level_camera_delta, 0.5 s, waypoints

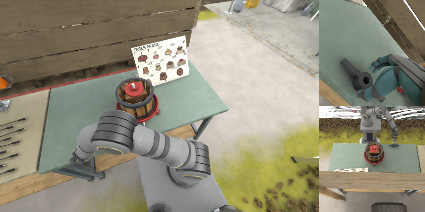R -344 710 237, 1 100 0, -34 0 94, 54, tips 12 6 104, 20 73 105, 5 73 105. Base. Camera 748, 0 82 57, 100 0 0

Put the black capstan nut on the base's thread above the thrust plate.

R500515499500500500496t500504500i500497500m500497500 B500500500
